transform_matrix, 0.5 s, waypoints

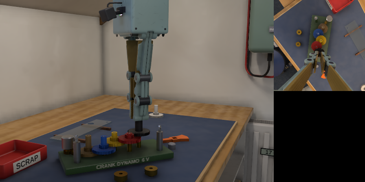R 858 -160 112, 1 0 -100, 75 -66 1, 10. Camera 570 426 259, 44 -88 -16, -89 -45 0
matrix: 0.658 0.753 0.006 0.858 0.753 -0.658 -0.003 -0.160 0.002 0.006 -1.000 0.112; gripper: 0.010

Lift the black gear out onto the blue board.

matrix: 0.658 0.753 0.006 0.859 0.753 -0.658 -0.003 -0.161 0.001 0.006 -1.000 0.186; gripper: 0.000
